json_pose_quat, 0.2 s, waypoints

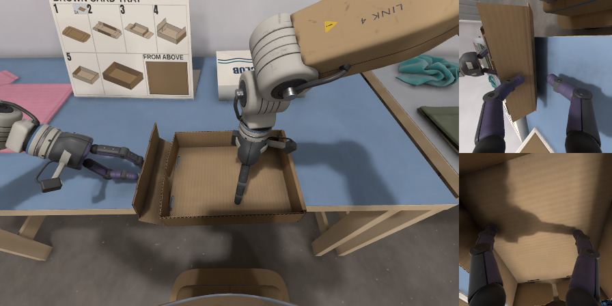R 376 -34 815, 1 7 -100, -97 23 0, 126, tips 0 -75 146, 0 74 146. L 352 211 858, 3 -77 -64, -1 64 -77, 38, tips 0 28 146, 0 -26 147. Base. Head 0 52. Camera 109 2 1235, 61 0 -79, 0 -100 0
{"right": {"position": [0.376, -0.034, 0.815], "rotation": [0.026, -0.621, 0.783, 0.023], "gripper": 0.126, "thumb": [0.000, -0.075, 0.146], "index": [0.000, 0.074, 0.146]}, "left": {"position": [0.352, 0.211, 0.858], "rotation": [0.012, -0.012, 0.906, -0.423], "gripper": 0.038, "thumb": [0.000, 0.028, 0.146], "index": [0.000, -0.026, 0.147]}, "base": [0.000, 0.000, 0.000], "head": [0.001, 0.906]}

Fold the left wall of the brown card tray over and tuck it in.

{"right": {"position": [0.374, -0.034, 0.808], "rotation": [0.020, -0.620, 0.784, 0.026], "gripper": 0.117, "thumb": [0.000, -0.067, 0.149], "index": [0.000, 0.069, 0.149]}, "left": {"position": [0.353, 0.191, 0.855], "rotation": [0.012, -0.013, 0.904, -0.426], "index": [0.000, -0.027, 0.147]}, "head": [0.011, 0.904]}
